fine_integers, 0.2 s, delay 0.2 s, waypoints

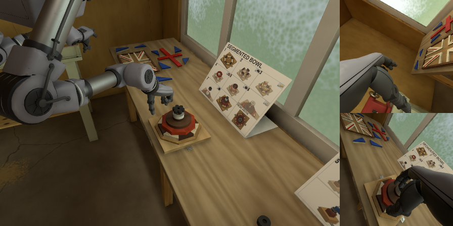R 173 -293 943, 0 -1 -100, 100 -5 0, 61, tips 15 9 125, 24 85 125, 5 84 125, -11 40 66, -27 38 59. L 398 338 1003, 36 52 -77, -87 -11 -48, 96, tips 15 12 123, 26 -105 124, 5 -106 125, -16 -106 122, -40 -102 103. Base. Camera -364 -681 1461, 65 41 -64, 53 -85 -1
17329,-29326,94324,22748,21635,-81,6085,1492,876,12457,2395,8489,12532,500,8434,12494,-1132,4026,6586,-2706,3767,5938,39811,33798,100348,-19409,15073,399,9600,1505,1198,12309,2592,-10543,12444,500,-10619,12530,-1611,-10633,12168,-3972,-10202,10318,0,0,0

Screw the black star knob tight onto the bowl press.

14856,-27446,94363,22757,21661,74,6078,1480,895,12458,2402,8560,12526,500,8538,12591,-1158,4088,6523,-2709,3767,5956,39832,33780,100398,-19496,15103,394,9600,1500,1195,12310,2592,-10540,12445,500,-10616,12531,-1612,-10633,12168,-3972,-10201,10319,0,4,1
